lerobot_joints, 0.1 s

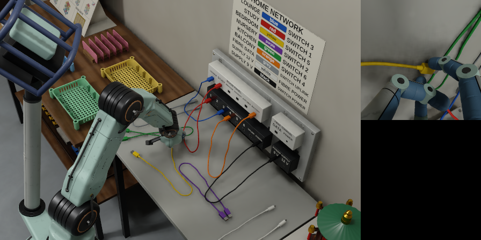R joints -18 19 115 45 15 -73, 475 217 16, 31 34 -89, 59 66 46, 31, tips 0 28 102, 19 10 147, -19 11 146. Torso joints 114. Base. Camera -269 -919 1465, 40 59 -70, 83 -56 1
{"j1.pos": -17.6, "j2.pos": 18.8, "j3.pos": 115.0, "j4.pos": 44.7, "j5.pos": 14.8, "j6.pos": -73.0, "grip.pos": 22, "thumb_x.pos": 0.0, "thumb_y.pos": 28.5, "thumb_z.pos": 102.0, "index_x.pos": 18.6, "index_y.pos": 10.2, "index_z.pos": 146.7, "middle_x.pos": -18.5, "middle_y.pos": 10.7, "middle_z.pos": 146.2, "t1.pos": 114.0, "forward.pos": 0.0, "left.pos": 0.0, "turn_left.pos": 0.0}

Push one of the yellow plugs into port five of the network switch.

{"j1.pos": -17.5, "j2.pos": 19.3, "j3.pos": 115.3, "j4.pos": 46.8, "j5.pos": 14.2, "j6.pos": -75.3, "grip.pos": 22, "thumb_x.pos": 0.0, "thumb_y.pos": 28.5, "thumb_z.pos": 101.9, "index_x.pos": 19.4, "index_y.pos": 9.7, "index_z.pos": 146.3, "middle_x.pos": -19.0, "middle_y.pos": 10.4, "middle_z.pos": 146.1, "t1.pos": 114.0, "forward.pos": 0.1, "left.pos": 0.0, "turn_left.pos": 0.0}
